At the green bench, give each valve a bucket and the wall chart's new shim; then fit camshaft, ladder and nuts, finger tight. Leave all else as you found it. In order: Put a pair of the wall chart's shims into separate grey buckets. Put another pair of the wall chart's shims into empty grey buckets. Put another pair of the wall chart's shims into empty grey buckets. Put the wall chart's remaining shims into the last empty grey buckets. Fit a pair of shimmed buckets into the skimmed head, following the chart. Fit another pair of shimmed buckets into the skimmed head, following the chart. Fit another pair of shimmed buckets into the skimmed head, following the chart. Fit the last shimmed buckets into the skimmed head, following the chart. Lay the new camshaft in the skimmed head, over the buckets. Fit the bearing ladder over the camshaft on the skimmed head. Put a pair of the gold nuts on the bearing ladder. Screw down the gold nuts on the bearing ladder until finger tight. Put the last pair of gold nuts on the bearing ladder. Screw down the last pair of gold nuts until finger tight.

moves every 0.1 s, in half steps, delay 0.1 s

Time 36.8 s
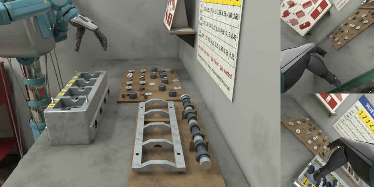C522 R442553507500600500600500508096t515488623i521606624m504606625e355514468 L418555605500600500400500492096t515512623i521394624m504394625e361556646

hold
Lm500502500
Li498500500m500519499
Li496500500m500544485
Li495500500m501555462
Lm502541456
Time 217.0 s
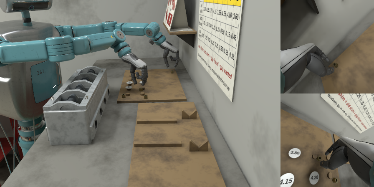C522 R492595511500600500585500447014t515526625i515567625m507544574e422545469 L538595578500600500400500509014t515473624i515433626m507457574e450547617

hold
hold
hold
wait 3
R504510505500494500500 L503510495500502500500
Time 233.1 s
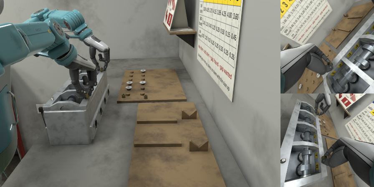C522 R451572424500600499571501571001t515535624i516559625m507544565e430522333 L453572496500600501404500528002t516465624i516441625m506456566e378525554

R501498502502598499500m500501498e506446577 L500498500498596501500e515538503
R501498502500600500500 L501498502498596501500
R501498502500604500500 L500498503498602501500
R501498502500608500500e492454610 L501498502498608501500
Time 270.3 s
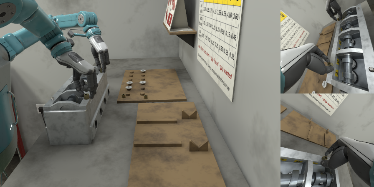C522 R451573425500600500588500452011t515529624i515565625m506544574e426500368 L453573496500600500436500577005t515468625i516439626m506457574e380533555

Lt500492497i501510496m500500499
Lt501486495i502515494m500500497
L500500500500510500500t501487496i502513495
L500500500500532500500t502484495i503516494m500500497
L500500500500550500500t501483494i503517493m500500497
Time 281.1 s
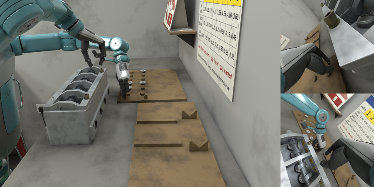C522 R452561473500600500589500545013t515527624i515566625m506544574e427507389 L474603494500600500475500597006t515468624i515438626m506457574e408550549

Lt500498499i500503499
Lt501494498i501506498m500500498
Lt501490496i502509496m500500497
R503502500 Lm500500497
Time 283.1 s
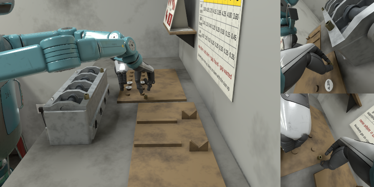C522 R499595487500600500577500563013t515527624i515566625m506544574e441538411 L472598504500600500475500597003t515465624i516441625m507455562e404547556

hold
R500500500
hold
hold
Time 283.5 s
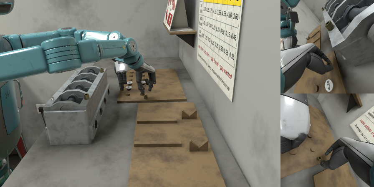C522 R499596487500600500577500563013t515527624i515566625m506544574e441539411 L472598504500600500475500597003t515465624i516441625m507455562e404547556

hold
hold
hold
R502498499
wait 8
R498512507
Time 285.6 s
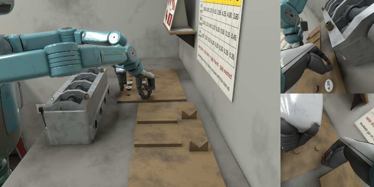C522 R499603489500600500577500563005t515533624i516562625m506544574e442542413 L472598504500600500475500597003t515465624i516441625m507455562e404547556

Rt500501499i500498499
Rt501505498i501495498m500500499
Rt501509497i501492497m500500497
R502500499t501511497i501491497 L498498501500498500500
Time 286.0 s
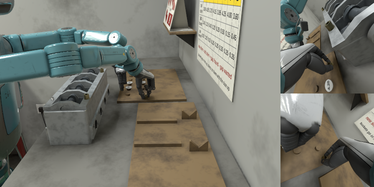C522 R499603489500600500577500563003t515534624i516560625m506544574e442543413 L472598504500600500475500597003t515465624i516441625m507455562e404548556

R502496493m500500497 L495488507500494500500
R504490489m500500497 L490474516500488500500
R504484483m500500497 L483452526500478500500
R505480475m500500497 L476436534500470500500
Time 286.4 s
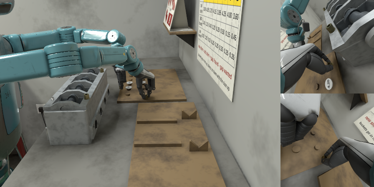C522 R499602488500600500577500563001t515535624i516559625m506544570e442542412 L471595505500600500471500596003t515465624i516441625m507455562e403546559

R507474465 L473426539500466500500e452444552
R510470460m500500497 L474424541500464500500
R512470458 L472422540500462500500
R510472462 L472424540500464500500
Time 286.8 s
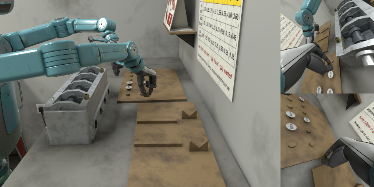C522 R501597481500600500577500563002t515535624i516559625m507544567e442539406 L466580513500600500448500586003t515465624i516441625m507455562e393535570

R508474467m500500497 L473428539498466501500
R506480474e497486481 L478434535500468503500e458460518
R504486480e497488487 L484450527501476502500e468466509
R502490487e499492493 L489466518500484500500
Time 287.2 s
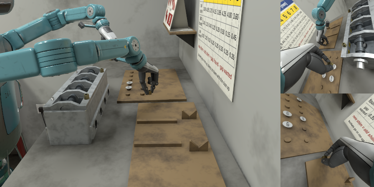C522 R503592474500600500577500563002t515535624i516559625m507544564e441537400 L460565521500600500428500570003t515465624i516441625m507455562e383526576

R502496493 L494484508
hold
hold
hold
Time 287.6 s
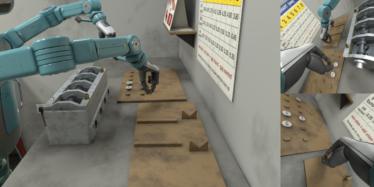C522 R503590472500600500577500563002t515535624i516559625m507544563e441536399 L459560524500600500423500564003t515465624i516441625m507455562e381523577

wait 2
B497498498
B488492494
B475483487
B464476481
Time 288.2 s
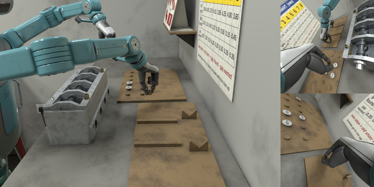C522 R502591470500600500578500563002t515535624i516559625m507544563e439536396 L458561521500600500424500565003t515465624i516441625m507455562e380523575

R498496494 B457471478
B454470476
B455471477
B460474479
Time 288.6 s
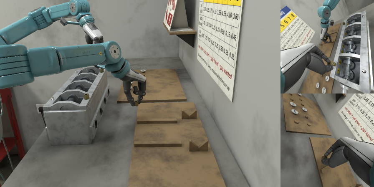C522 R487590442500600500582500558002t515535624i516559625m507544563e420536373 L447560496500600500428500570003t515465624i516441625m507455562e373523555

B469479484
B481487490
hold
hold
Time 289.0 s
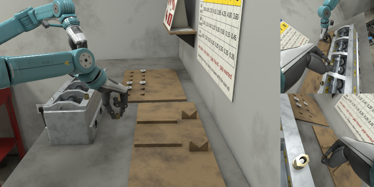C522 R474590420501600500585499553002t515535624i516559625m507544563e403536356 L436560477500600500432500573003t515465624i516441625m507455562e366523540

L504502505
hold
hold
hold
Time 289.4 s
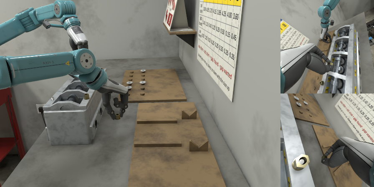C522 R474591421500600500585500553002t515535624i516559625m507544563e404536356 L437560478500600500432500573003t515465624i516441625m507455562e366523541

hold
hold
R500496500
R500484500 L498502504500496500500
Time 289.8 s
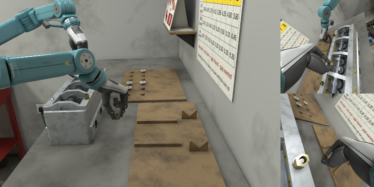C522 R474590421500600500585500553002t515535624i516559625m507544563e404536356 L437560478500600500432500573003t515465624i516441625m507455562e366523540

R500466500 L495504510500492500500
R500442500 L490504516500486500500
R496422501 L488506523500480500500
R479416503500496500500 L485508529500476500500
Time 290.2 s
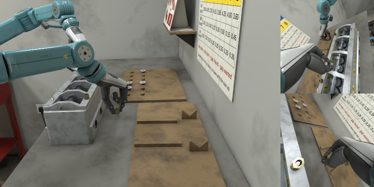C522 R474583421500600500585500553002t515535624i516559625m507544563e403533356 L436561479500600500428500569003t515465624i516441625m507455562e364523542

R459420501500492500500e483454480 L482508531500474500500
R433446502500488500500e479460460 L482510531500472500500
R410472503500486500500e475468450 L482508531500472500500
R400494504500484503500 L483512533500472500500
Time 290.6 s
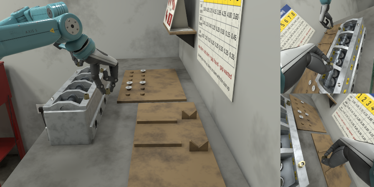C522 R466567422501600500582499558002t515535624i516559625m507544563e400525352 L432563486500600500416500554003t515465624i516441625m507455562e358522547

R400498504500482503500 L483508533500472500500
R399500505498482501500 L482508531501472502500
R399502505500482500500e476488460 L481508530501474502500
R407502506501484502500 L484510527500476500500
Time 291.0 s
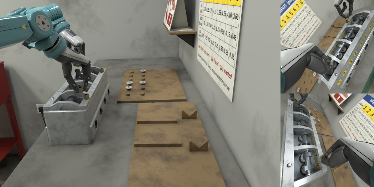C522 R445567423501600500574500567001t515535624i516559625m507544563e395522341 L429565493500600500407500536003t515465624i516441625m507455562e352523551

R417500505500486503500 L488508523500480500500t502490497
R439500503500490503500 L493506517501486502500
R462502501500494503500 L495504510501490502500
R482502500 L497502505
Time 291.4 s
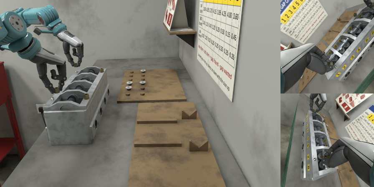C522 R427567423501600500567500574001t515535624i516559625m507544563e391520335 L426567498500600500402500522003t516465624i516441625m507455562e349523553

R493500501500498500500
hold
hold
hold
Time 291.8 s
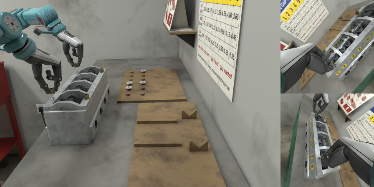C522 R425567423500600500566500575001t515535624i516559625m507544563e390520334 L425567499500600500402499519003t516465624i516441625m507455562e348523553

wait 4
R497510505 L502510496
R492520509 L501520492e502498499
R494520508 L500520494
R497514503e501498504 L500514497
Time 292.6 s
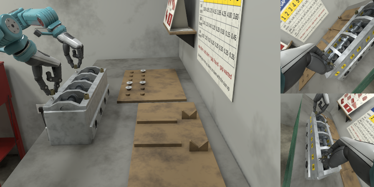C522 R424569425500600500566500575001t515535624i516559625m507544563e391521335 L425569498499600500402499519003t516465624i516441625m507455562e349523553

R498512501 L500512497
R498510501 L500510497
R500508500
L500502500
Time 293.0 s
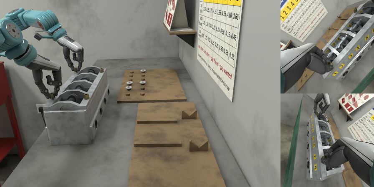C522 R424572425500600500566500575002t515535624i516559625m507544563e391521335 L426572497499600500402499519003t516465624i516441625m507455562e349524553

R501500502
hold
hold
R501500502500540500500t501514495i502488496m500501500 L502500499500540500500t501486496i502514495
R500500500500578500500t501515495i502487496 L502500499500580500500t502485495i503515494
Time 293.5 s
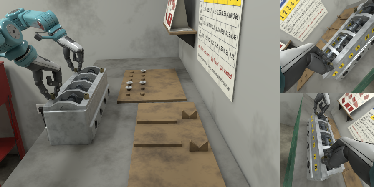C522 R424572425500600500566500575002t515535624i516559625m507544563e391521335 L426572497500600500402499519003t516465624i516441625m507455562e349524553

R501500502500596500500t502515495i503486495e501448562 L501500502499596498500e513548512
R503500500500600500500 L500500500500598500500
R503500500500602500500 L500500500500602500500e545546485
R501500502500604500500 L500500500500606500500
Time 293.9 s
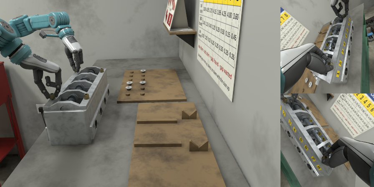C522 R424572425499600500598501521002t514535624i517558625m507545563e392512347 L426572497500600501433499574002t516465624i517442625m507455562e352532554

R500500500499606498500e502474607 L500500500500606500500
R500500500499608498500t505516494i501487495 L500500500500606500500e572504443
R500500500498608501500 L500500500500606500500
R500500500498606501500 L500500500500606500500e569490421
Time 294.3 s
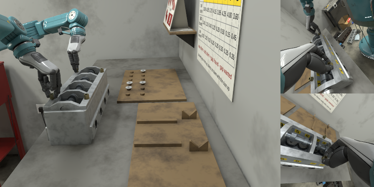C522 R424572425500600501585500447002t513535624i517558625m507545563e393506368 L426572497500600500504500600002t516465624i517441625m507455562e366537546

R500500500500586500500 L501500502500586500500
R500500500500560500500e497504545 L500500503502560499500
R500500500498534501500 L498500501503532500500
L500500503503512500500
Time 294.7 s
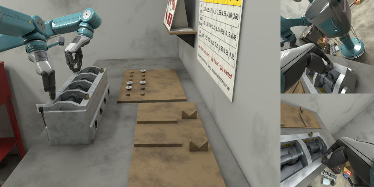C522 R424572425500600500538500407002t514535624i517558625m507545563e393508381 L426572497500600499562501579002t516465624i517441625m507455562e378536532

R500500500500502500500
Rt505516495
Rt505514496i501489496 Lt501487496i502514495
Rt502506498i500495498 Lt500494498i500507498
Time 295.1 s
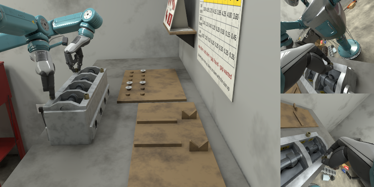C522 R424572425500600500532500405002t514535624i517558625m507545563e393508383 L426572497500600500566500575002t516465624i517441625m507455562e379536530

Rt499500500i501500500 L498500501t500501500i500499500
Rt499499500i500501500
R500500500500498500500t499498500i500501500 Lt500502500i500499500
R500500500500466500500t500498500i500502500 L498500501500468500500t501502500i500498500
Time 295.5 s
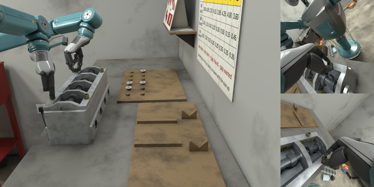C522 R424572425500600500532500405004t514533624i517560625m507545563e393508383 L425572497500600500566500575005t516466624i516439626m507455562e379536531

R500500500500422500500t500497500i500503500e494480450 L500500500500424500500t501503500i500497500
R498498501500396500500i500502500 L498500501499398498500e427498584
R498498501500388500500 L498498501499390498500
R500500500501388502500t501499500i500501500m500499505e497504399 L499498498499388498500t500501500m500501503
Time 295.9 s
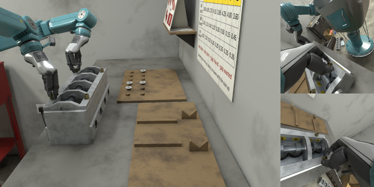C522 R424572425500600500572500431008t514530624i516563625m507545563e392505374 L425572497500600501526499597009t516469624i516437626m507455562e370536541

R500502500501388502500t501499500i499502500m500498507 L500500497499388498500
R499500498500390500500m500498508 L502498499497392500500t499501500m500501504
R499500498500394500500m500500505e495540399 L502498499497398500500i499499500e446474526
R502500499500398500500m499501503 L499500498499400498500t499501500m500502504
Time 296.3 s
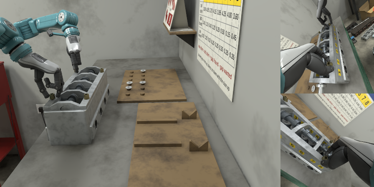C522 R424572425500600500600500506009t515529624i516564625m507543570e392509352 L425572497500600501448499585009t516470624i516436626m507456565e354534553

R502500499500400500500m499500502 L499500498499402498500m500502504
R502502499500402500500m500500502 L500500500497404500500m500502504
R502502499500406500500 L502498499499408498500m500500502e514464480
R501500502500408500500 L503498500500410500500m500500502
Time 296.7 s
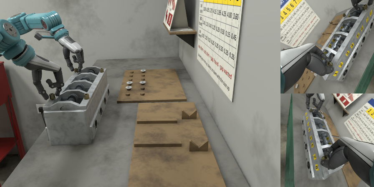C522 R424572425500600500569500572010t515529624i516565625m506543573e391520336 L425572497499600500405499530009t515471624i515435626m507459570e349528554

R501500502500406500500e530578504 L500498500500408500500m500499502
R502502499500402500500 L500500500500406500500e548458448
R502502499500398500500 L503502500500402500500
R500498500500392500500 L503500500500396500500m499499501e562462422
